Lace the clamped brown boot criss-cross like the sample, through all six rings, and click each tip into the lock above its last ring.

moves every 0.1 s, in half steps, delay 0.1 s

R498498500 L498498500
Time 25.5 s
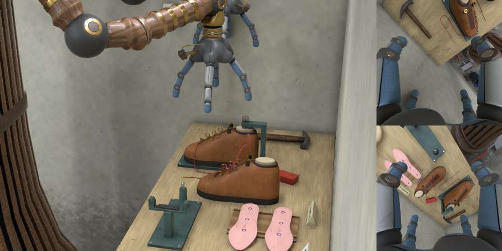C523 R515661687500600500515500599195t500390679i609500679m500609679r391500679e433597623 L533650797500600500485500401196t500610679i610500679m500390679r390500679e455587728

Li503500499r497500499
Li513500495r487500495
Li523500489r477500489
Li525500486r471500483
Li523500484r477500484
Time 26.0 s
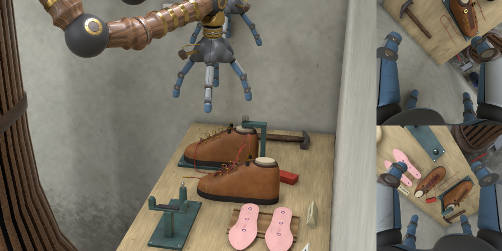C523 R516661687500600500515500599195t500390679i609500679m500609679r391500679e433597623 L533650797500600500485500401196t500610679i630500670m500390679r369500669e455587728

Li515500488r485500489
Li510500492r492500494
hold
Lt500499500m500501500
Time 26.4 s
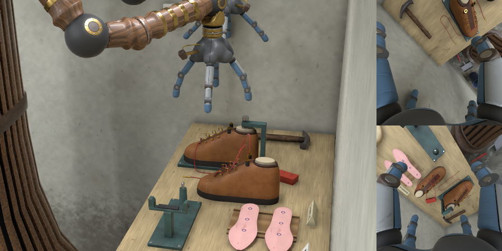C523 R516661687500600500515500599195t500390679i609500679m500609679r391500679e433597623 L533650797500600500485500401196t500610679i646500657m500390679r354500657e455587728

R479486484 L480490496499502496500t500494500m500506500
R449468456 L453476488497506491500t500489500m500512500
R430456437 L436466482496510487500t500489500m500512500
R425452432 L431464479496510487500t500491500m500511500
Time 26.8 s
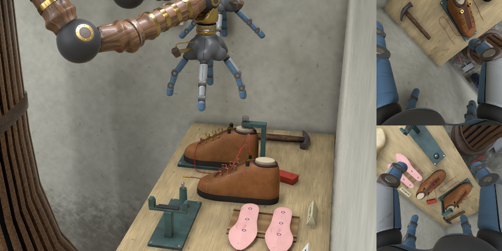C523 R507655679500600500515500599195t500390679i609500679m500609679r391500679e423601617 L526646795506600498480499402179t500599679i646500657m500401679r355500659e447591723

R427454434e454500441 L435464480496508489500t500494500m500511500
R432456437e471470413 L438468483496510489500t500495500m500511500e463504469
R434456435e478446394 L442470485496510489500t500495500m500511500e478480451
R434456435e480432389 L442470483496508491500t500493500m500511500e491458439
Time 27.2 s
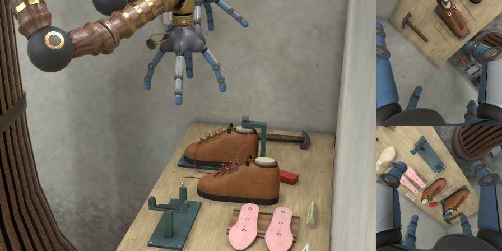C523 R491645665502600500515500599195t500390679i609500679m500609679r391500679e413597599 L512638791516599495473500404158t500592679i646500657m500414679r355500659e437591715

R433456435e480420389 L438468483496508491500t500492500m500511500e497446436
R429454434e478408388 L436468482496510491500t500492500m500511500e496448442
R426454436e475396392 L436468484496510489500t500492500m500512500e497454451
R426454438e462410410 L435468486496508489500t500492500m500512500e503444452
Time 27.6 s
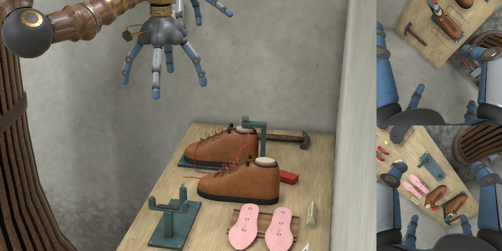C523 R476635650501600500515500599195t500390679i609500679m500609679r391500679e406578574 L499631786525596491466500406136t500582679i646500657m500427679r355500659e435581702

R428452438e441442434 L435468486496508491500t500492500m500512500e511436453
R432454439e428462450 L437468487496510491500t500492500m500512500e507444461
R449468456 L455478492497508493500t500492500m500512500e505462474
R477484482 L482490499t500490500m500512500
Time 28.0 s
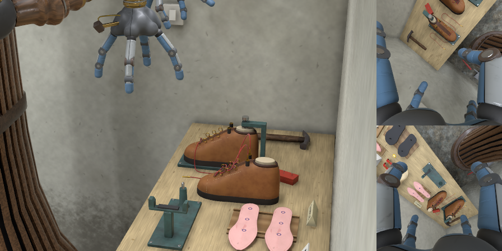C523 R462626637501600500515500599195t500390679i609500679m500609679r391500679e391569563 L486625783532594487460501409112t500572679i646500657m500441679r355500659e436570694

Lt500489500m500513500
Lt500488500m500513496
Lt500488500m500513491
L496500501t500487500m500511488
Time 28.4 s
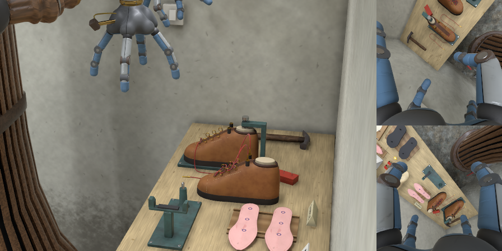C523 R462626637500600500515500599195t500390679i609500679m500609679r391500679e391568562 L487625783531594486459500409082t500558679i646500657m500457675r355500659e436570694

Lt500487499m500512488
R491496503 Lt500487493m500511492
R493496503 Lt500487488m500511495
Lt500489487m500509498
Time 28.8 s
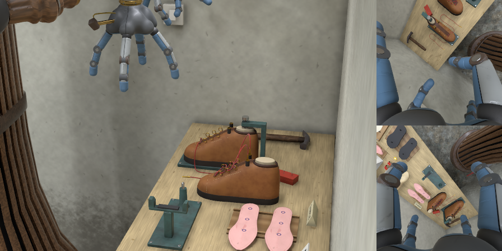C523 R461626637500600500515500599195t500390679i609500679m500609679r391500679e391568562 L486624782531594486459500409051t500541673i646500657m500470664r355500659e436569693

Lt500488490m500511499
Lt500490495m500511500
R497498504 Lm500505500
Lt500495499m500505500
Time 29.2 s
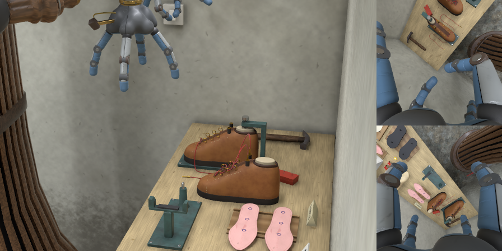C523 R462626637500600500515500599195t500390679i609500679m500609679r391500679e391568562 L486625783531594486460500409027t500528663i646500657m500482663r355500659e436570694

R495500503 L497500504t500496500
R497508504e502510500 L497508504t500496500e500506498
R497518504e504522501 L497520504t500494500e500518498
R500528502e504532499 L498530502t500494500e498530498
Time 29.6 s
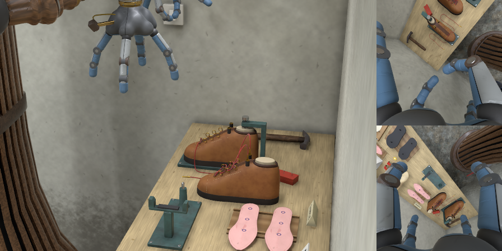C523 R461628637500600500515500599195t500390679i609500679m500609679r391500679e391571562 L486627783531594486460500409020t500523663i646500657m500484663r355500659e436572694

R500538502e502538500 L500538502t500494500e498538498
R497546504e500542500 L499546504t500499499e496540497
R497546504e500542502 L497548504t500498498i498500502m500504497r501500500e496540497
R498540502e502540500 L495542503t500498500i499500500m500500499r499500499e496538497
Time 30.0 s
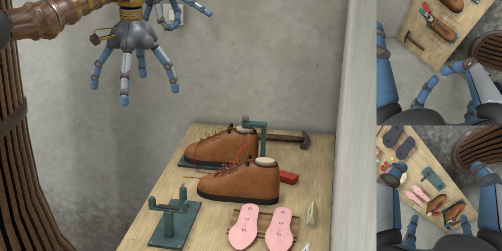C523 R462638637500600500515500599195t500390679i609500679m500609679r391500679e390580562 L486637782531594486460500409014t500519662i646500658m500485663r356500659e436581694

R497536504e502538500 L497538504i500500499m500499500r497500498e498538498
R497538504e502538500 L497538504i501500499r497500497e498536498
R497536504e502538500 L497538504m500499501r497500497e498536498
R498534502e502538500 L498536502e498536498
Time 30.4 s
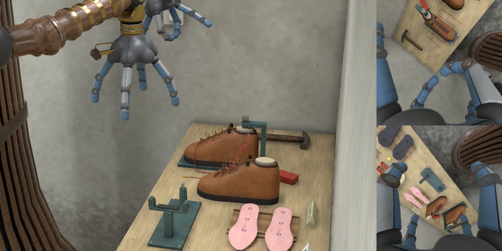C523 R461647637500600500515500599195t500390679i609500679m500609679r391500679e390588562 L486646783531594486460500409013t500516663i646500657m500484662r355500658e436589694

R498536502e502538500 L498538502e498536498
R498536502e504538501 L497536504e500536498
R497536504e504538501 L497538504e500538498
R499536504e504538501 L499538504e498538498
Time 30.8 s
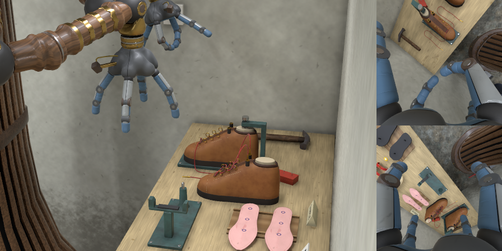C523 R461656637500600500515500599195t500390679i609500679m500609679r391500679e390597562 L486654782531594486460500409013t500516663i646500657m500484663r354500658e436598693

R499534504e504536501 L499536504e498536498
R497534504e502536500 L498536502e498536498
R498536502e502538500 L498538502e498536498
R498536502e502538500 L497536504e500536498
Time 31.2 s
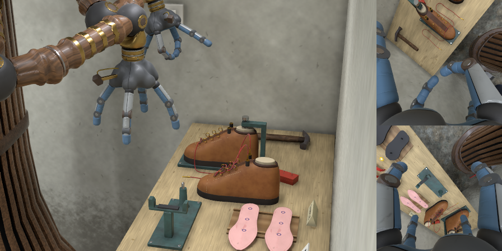C523 R461664637500600500515500599195t500390679i609500679m500609679r391500679e390606562 L486663782531594486460500409013t500516663i646500657m500484663r354500658e436606693

R498534502e502538500 L497534504e500536498
R497534504e502538500 L498536502e498538498
R497536504e502538500 L498538502e498538498
R498538502e502538500 L497538504e500538498
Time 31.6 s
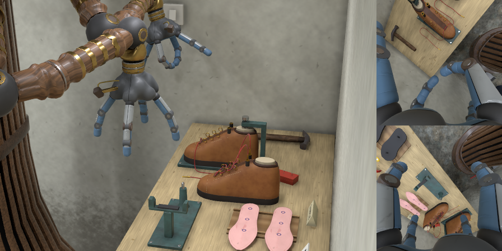C523 R461672637500600500515500599195t500390679i609500679m500609679r391500679e390614562 L486671782531594486459500409013t500516663i646500657m500484663r354500658e436615693

R500534502e504538499 L499534504e500536498
R500524502e506534499 L500526502e502534498
R497514504e504522499 L498516502e502522498
Re502510500
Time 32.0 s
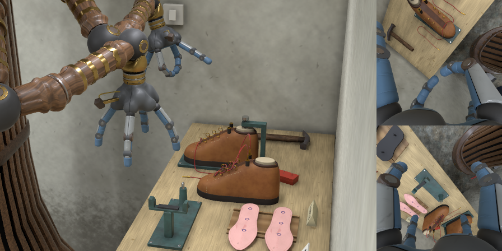C523 R462678637500600500515500599195t500390679i609500679m500609679r391500679e391621562 L486677782531594486460500409013t500516663i646500657m500484663r354500658e436622693

hold
L497500504
hold
hold
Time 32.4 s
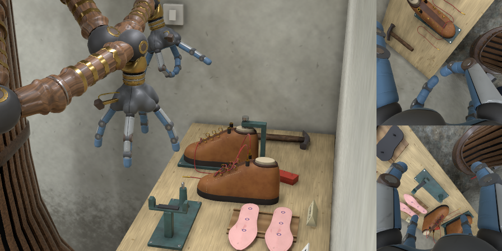C523 R461678637500600500515500599195t500390679i609500679m500609679r391500679e391621562 L486677783531594486460500409013t500516663i646500657m500484663r354500658e436622693

B500499500
B500494502
B499485506
B499475511
B498466514
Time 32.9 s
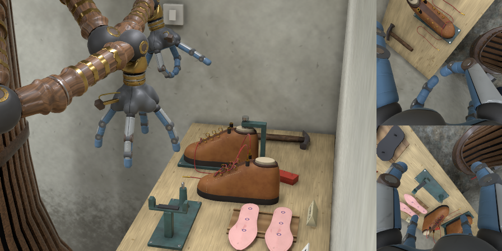C523 R462678635500600500514500599195t500390679i609500679m500609679r391500679e392621557 L485678781531594486461500408013t500516663i646500657m500484663r354500658e435622689

B498459516
B498453519
B498450521
B498448521
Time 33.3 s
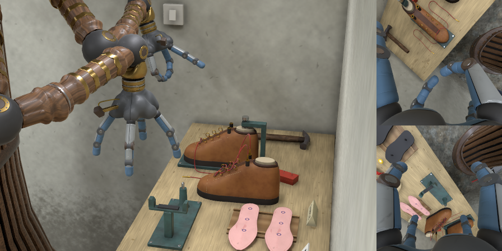C523 R462679621500600500508500600195t500390679i609500679m500609679r391500679e398621539 L477677768532594488466500406013t500516663i646500657m500484663r354500658e433622673

B498448521
R499498504 B498450521
B498454519
B498460516
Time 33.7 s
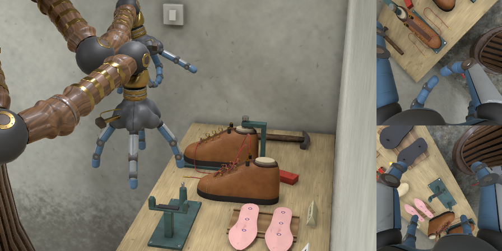C523 R465679605500600500502500600195t500390679i609500679m500609679r391500679e405621520 L470677753533594491472500404013t500516663i646500657m500484663r354500658e432622656

B499467513
B499475510
B499484507
hold
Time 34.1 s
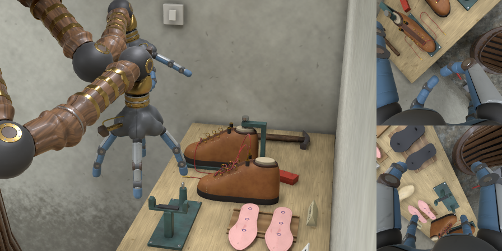C523 R466679596500600500498500600195t500390679i609500679m500609679r391500679e410622511 L466677744533594492476500403013t500516663i646500657m500484663r354500658e432622648

hold
hold
hold
hold
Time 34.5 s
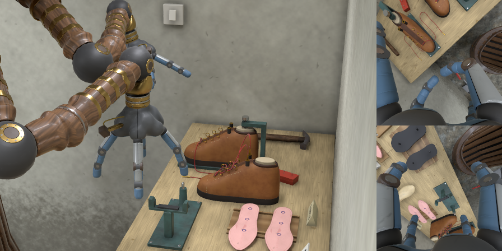C523 R466678597500600500498500600195t500390679i609500679m500609679r391500679e410621511 L466678745533594492476500403013t500516663i646500657m500484663r354500658e432622648

hold
E505493
E517476
E529460
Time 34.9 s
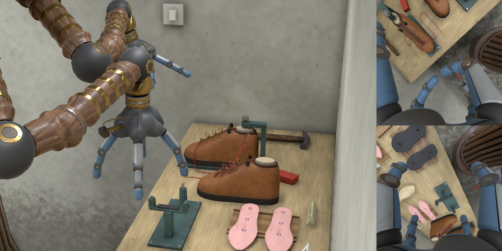C523 R466679596500600500498500600195t500390679i609500679m500609679r391500679e410621510 L466677743533594492476500403013t500516663i646500657m500484663r354500658e432622647

R498498506 L498500506 E530458
hold
hold
hold
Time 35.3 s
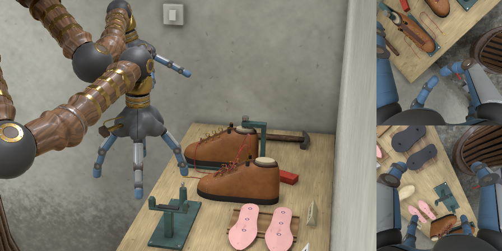C523 R467679597500600500498500600195t500390679i609500679m500609679r391500679e410621510 L466677744533594492476500403013t500516663i646500657m500484663r354500658e432622648

hold
hold
hold
hold
L517524527503500515500t500495500m500504500
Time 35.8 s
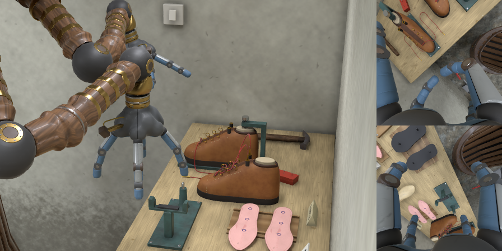C523 R466679596500600500498500600195t500390679i609500679m500609679r391500679e410621510 L466677744533594492476500403013t500516663i646500657m500484663r354500658e432622648

L536548553508500529500t500495496i498500502m500507495r502500502
L542558562509500534500t500498500i499500500m500502500r499500500
L543556561509500534500t500496497i498500501m500506496r501500501
L541556560509500534500t500491494i495500504m500513490r505500504
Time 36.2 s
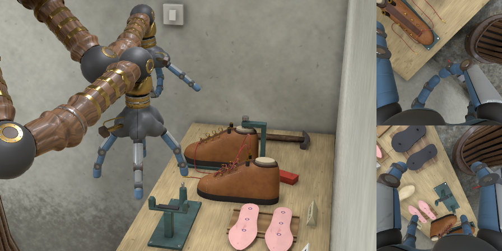C523 R467679597500600500498500600195t500390679i609500679m500609679r391500679e410621510 L474689756509600497476499403004t500512662i644500659m500489661r354500658e438628659

L539556559510500532500t500499500i502500499m500501500r501500500
L540556557510500532500t500496498i498500502m500506496r501500500
L542556558510500532500t500503504i503500497m500495505r491500492
L541558555509502530500i501500499
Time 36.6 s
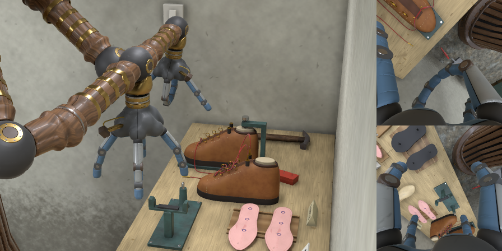C523 R466679596500600500498500600195t500390679i609500679m500609679r391500679e410621510 L483702769481598504476499403000t500509660i641500662m500492659r361500664e446633675

L535560550509502525500i503500497r491500492
L526562532507500517500i503500497r497500497
L518564514503500508500i505500496e509508539
L513566505i505500496e502508526
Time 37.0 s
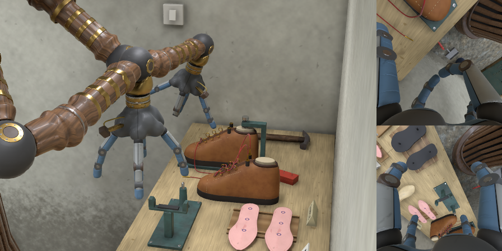C523 R467679597500600500498500600195t500390679i609500679m500609679r391500679e409622510 L489716777466594508476500403003t500511663i640500662m500488663r355500659e450635689

L509560500r497500498
L503536499
L500512500r498500498
hold
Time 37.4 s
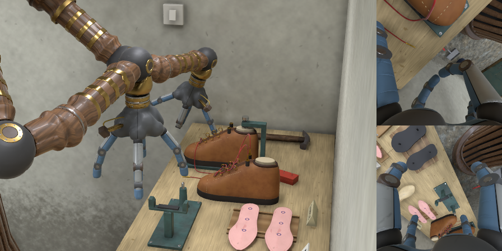C523 R466679596500600500498500600195t500390679i609500679m500609679r391500679e409621510 L490725776467594508476500403004t500511663i646500658m500488663r354500657e449637691

hold
hold
hold
L497498505
hold
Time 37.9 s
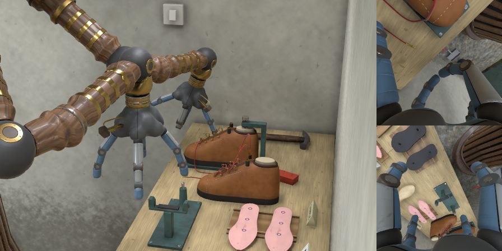C523 R466679596500600500498500600195t500390679i609500679m500609679r391500679e410621510 L490725776467594508475500403004t500511663i646500658m500488663r354500658e449637691

L495500504
hold
hold
hold
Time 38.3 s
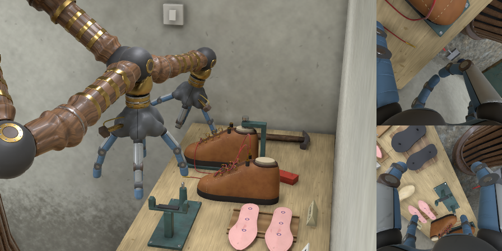C523 R466679596500600500498500600195t500390679i609500679m500609679r391500679e410621510 L490725777467594508475500403004t500511663i646500658m500488663r354500658e449637691

L497522501
L496542500500498500500
L495544502
L497532501
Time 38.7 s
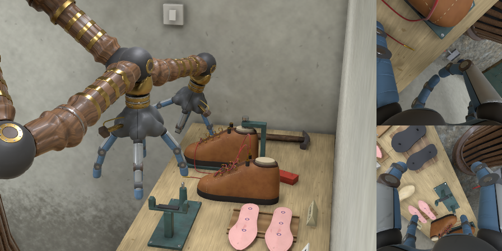C523 R466679596500600500498500600195t500390679i609500679m500609679r391500679e410621510 L490732777467594508476500403004t500511663i646500658m500488663r354500658e448640694

L497524505
L497520510
L495510518
L494502524i501500499e510496519
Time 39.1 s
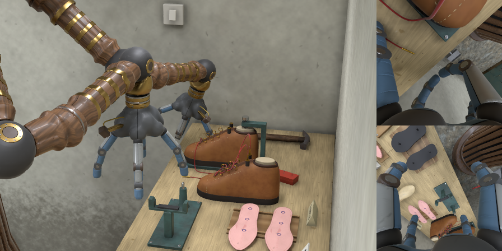C523 R466679596500600500498500600195t500390679i609500679m500609679r391500679e409621510 L489736779467594508476500403004t500511663i646501657m500488663r354500658e447641697

L491502529e510494523
L488502532i500499500e508498524
L479500532i499499501
L470500532
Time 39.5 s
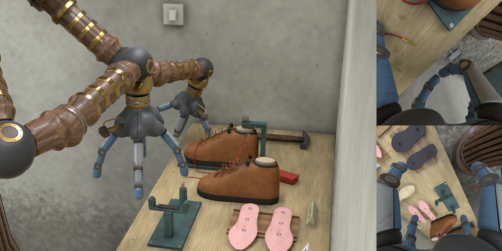C523 R467679597500600500498500600195t500390679i609500679m500609679r391500679e410622510 L487736785468594508476500403004t500511663i648500655m500488663r354500658e449641700

L461500532
L457498531
L450500526
L444500521
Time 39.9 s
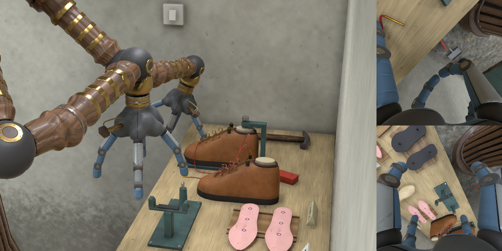C523 R466679596500600500498500600195t500390679i609500679m500609679r391500679e410621510 L478736791468594508476500403004t500511663i648500656m500488663r354500658e446644701

L442500515e484514492
L443500511i498500501e483512489
L443500506i498500501e480514487
L443500506501500503500i497500502e479516489
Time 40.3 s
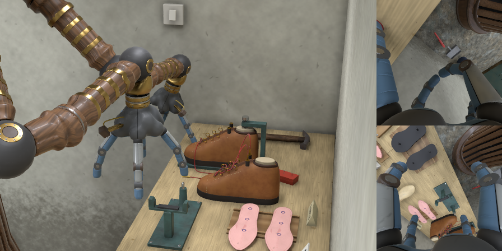C523 R466679596500600500498500600195t500390679i609500679m500609679r391500679e410621510 L465736794468594508476500403004t500511663i646500657m500488663r354500658e441647698

L452494506i496500503e486512493
L462486507
L479476505i500500501
L494468503500500500500
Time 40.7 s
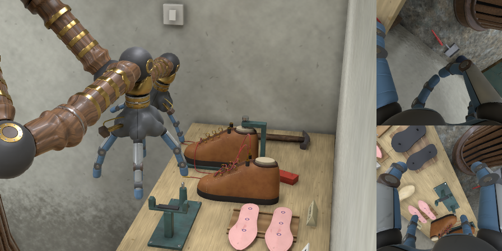C523 R466679597500600500498500600195t500390679i609500679m500609679r391500679e410622510 L457733795467594508476500403004t500511663i644500659m500488663r354500658e438649695

L506472501497500492500i502500498
L513482496497500485500
L522492493495500479500
L529496492493500474500i505500496
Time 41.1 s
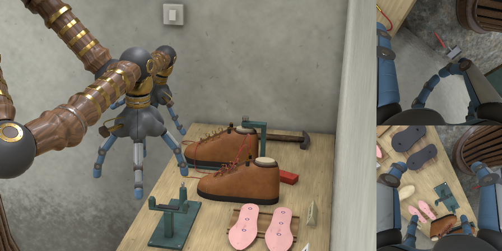C523 R467679596500600500498500600195t500390679i609500679m500609679r391500679e410621510 L461729794477597506476501403004t500511663i641500662m500488663r354500658e440647693

L531500492492500471500i505500496
L533502493492500471500
L534502491492500471500e516484499
L539500491491500470500
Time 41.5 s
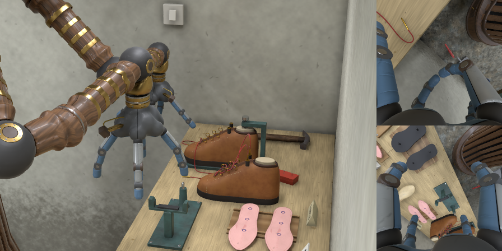C523 R466679596500600500498500600195t500390679i609500679m500609679r391500679e410621510 L469729792499600501476500403004t500511663i646500658m500488663r354500658e442645692

L540500489493500469500
L540500489493500469500
L544500489492500471500
L546500490492500471500
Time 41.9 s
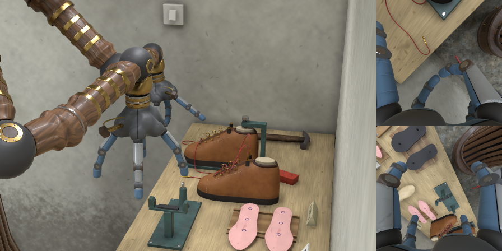C523 R466679596500600500498500600195t500390679i609500679m500609679r391500679e410621510 L480729789522598495476500403004t500511663i646500658m500488663r354500658e444642692

L547498488492500471500
L544498489492500471500
L526498493496500482500
hold
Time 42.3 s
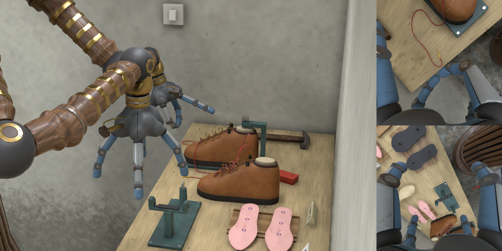C523 R467679597500600500498500600195t500390679i609500679m500609679r391500679e410621510 L490729786539592491476500403004t500511663i646500658m500488663r354500658e446641693

L500500500
hold
L500502500500502500500t500503500m500497500
L506514497501514503500t500505500m500496500e499506511
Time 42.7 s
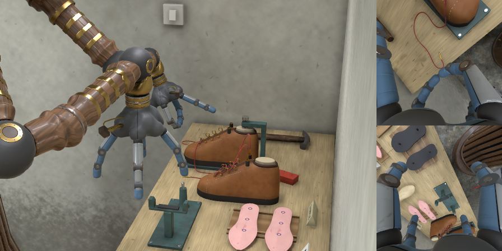C523 R466679596500600500498500600195t500390679i609500679m500609679r391500679e410621510 L490729786539591490476500403004t500512663i646500658m500488663r354500658e446641693

L514528491501526503500e493514521
L519534490502532505500
L519534490502532505500
L517532489503530504500
